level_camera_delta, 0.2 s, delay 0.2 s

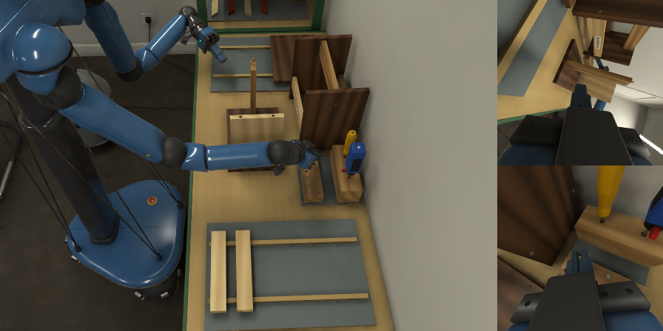R 228 1186 918, 61 65 46, 60 1 -80, 6. L -98 1134 1344, 61 35 -72, 22 -94 -26, 0. Base. Camera 1278, 0 80 59, 100 0 0

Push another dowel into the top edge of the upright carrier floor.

R500420483507507505494 L500500500 B500500500
